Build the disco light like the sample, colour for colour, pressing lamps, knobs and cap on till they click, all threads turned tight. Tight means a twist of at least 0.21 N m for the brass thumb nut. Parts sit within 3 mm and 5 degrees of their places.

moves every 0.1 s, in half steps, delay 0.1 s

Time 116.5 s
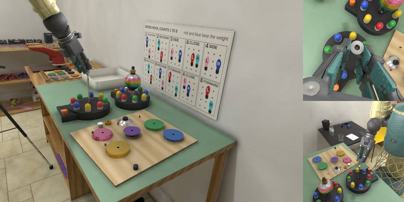C523 R420566481529587541582500442021e382430376

hold
R500518500
R500534500
R498534502
R498524502
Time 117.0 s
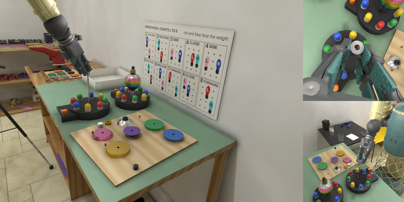C523 R420571481529587541582500442021e378432382

R500510500
hold
hold
R502500500
R502494500
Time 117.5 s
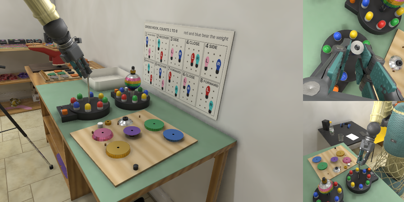C523 R420572481530586541582500442020e377432382

R500496502
R500500502
R500508502
R500510500
R500510500
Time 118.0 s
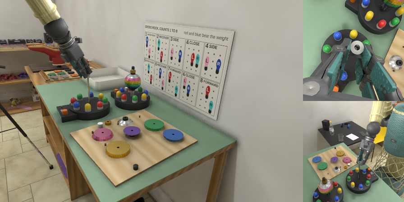C523 R420572481529586541582500442020e377432383

hold
hold
R500500500
R498494500
R498494500
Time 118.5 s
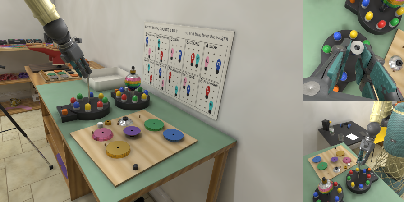C523 R420572481529587541582500442020e378432382

R498500500
R498508500
R500512502
hold
R500510500
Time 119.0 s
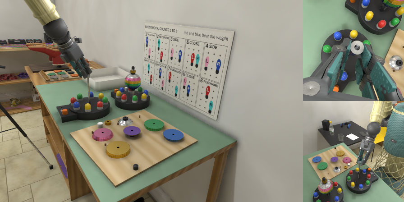C523 R419572481530586541582500442020e376432383

hold
hold
R500500502
R500494502
R500496502
